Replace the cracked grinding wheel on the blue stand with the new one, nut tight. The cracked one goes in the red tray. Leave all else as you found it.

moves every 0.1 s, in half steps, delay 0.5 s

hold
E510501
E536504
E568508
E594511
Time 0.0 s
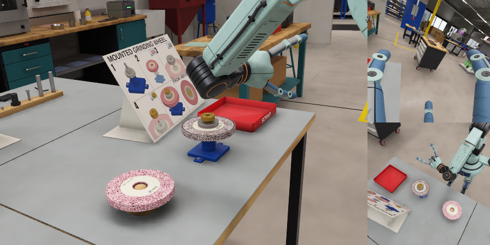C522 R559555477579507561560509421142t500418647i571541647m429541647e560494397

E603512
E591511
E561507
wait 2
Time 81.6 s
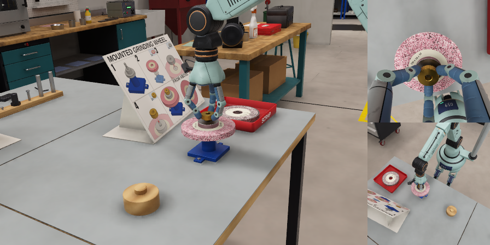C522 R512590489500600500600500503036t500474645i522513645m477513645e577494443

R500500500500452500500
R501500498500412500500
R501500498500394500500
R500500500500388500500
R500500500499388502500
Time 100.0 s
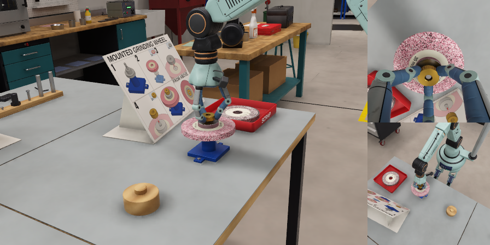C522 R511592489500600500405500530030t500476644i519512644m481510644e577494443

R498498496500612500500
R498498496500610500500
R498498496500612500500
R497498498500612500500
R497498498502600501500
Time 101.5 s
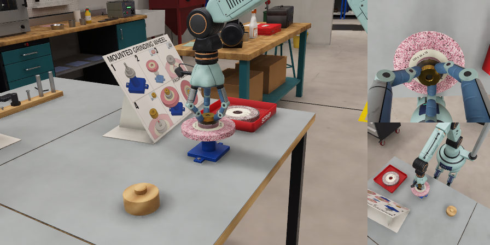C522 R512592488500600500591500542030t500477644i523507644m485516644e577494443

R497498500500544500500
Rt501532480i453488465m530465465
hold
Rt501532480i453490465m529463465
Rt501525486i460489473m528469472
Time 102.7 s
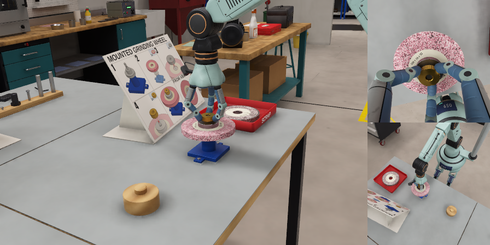C522 R512592488501600500599500516033t500476644i525507645m485518644e577494443

R500498500m495498501
R500492500
R500484500502502504500t500493500i505504500m494502500
R501472498508502513500t500487500i511507500m489506500
R504464498516500523500
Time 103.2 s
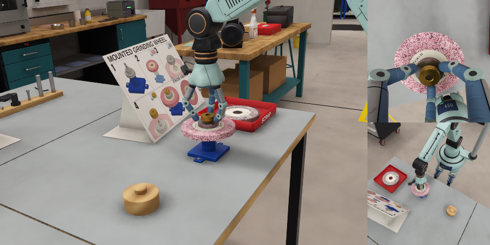C522 R511592488500600500599500515053t500466646i531516646m471520646e577494443

R508456496519500528500
R509450494521500529500m497501500
R511450491521500529500
R515452489519500528500
R523454484519500528500
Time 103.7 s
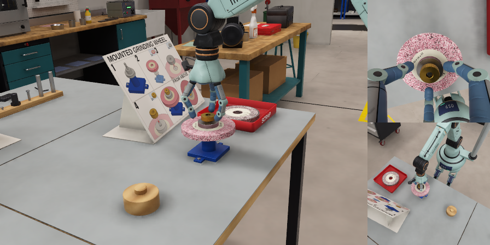C522 R511587488494600504599505514071t500456646i537521646m463522646e583490439

R530458482519500528500
R532462479521500529500
R532464479521500529500
R531468480519500528500
R527472482518500527500
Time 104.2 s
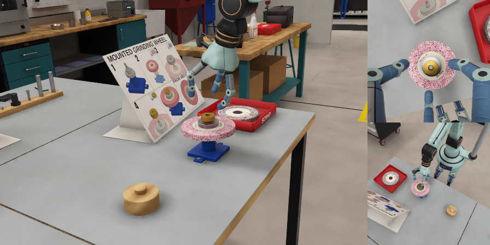C522 R514573486465591524593531518079t500452646i542524646m459524646e602481426

R522480486517500524500
R515486489515500520500
R506492495508498513500
hold
R500500500500500500500
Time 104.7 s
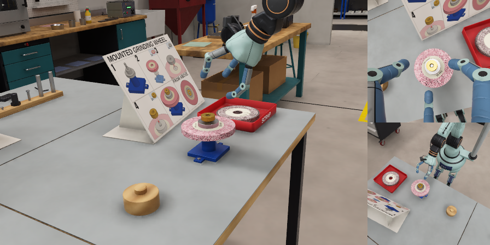C522 R521564482445574539584549525079t500452646i542524646m459524646e621478412

hold
hold
hold
hold
hold
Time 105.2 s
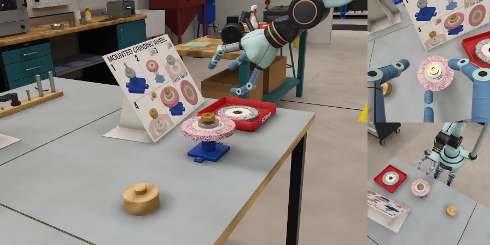C522 R524561480436563544577557530079t500452646i542524646m459524646e626479409

hold
hold
hold
hold
hold
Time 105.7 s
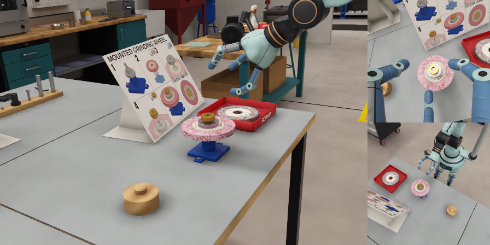C522 R524561480436563544577557530079t500452646i542524646m459524646e627479409

hold
hold
hold
hold
hold
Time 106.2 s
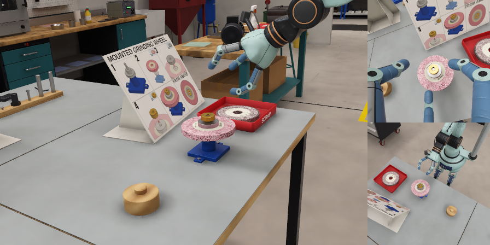C522 R524561480436563544577557530079t500452646i542524646m459524646e627479409

done
